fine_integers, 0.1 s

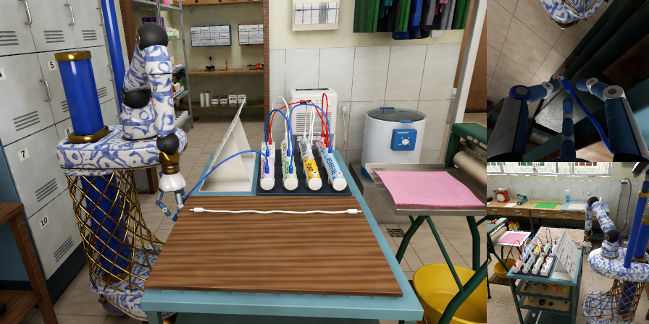R 256 -286 760, 0 -8 -100, 99 16 -1, 31, tips 0 -23 146, 21 12 146, -20 12 146. Base. Camera 598 -1277 1345, -9 92 -37, 100 8 -4
25646,-28606,75955,20034,23448,-913,3117,0,-2325,14619,2098,1184,14645,-2026,1173,14610,0,0,0

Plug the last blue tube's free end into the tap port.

25651,-28615,74533,20001,23420,-945,2364,0,-1964,14621,1723,997,14646,-1736,982,14611,4,11,0
